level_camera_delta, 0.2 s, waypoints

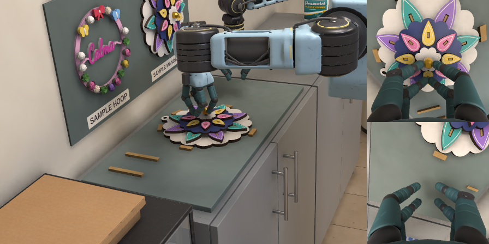R 107 651 1646, 0 100 0, -100 0 9, 27, tips 18 -21 131, 19 21 131, -19 21 131, -19 -21 131. L -11 670 1442, 0 100 0, 64 0 -77, 14, tips 18 16 131, 19 -14 131, -19 -5 129, -19 6 129. Base. Camera 747, -4 44 90, 100 9 0

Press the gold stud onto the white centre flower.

R500500500500500500501t500500500i500500500m500500500r500500500 L500506500500500500486t500491497i500514495m500508496r500492497 B500500500
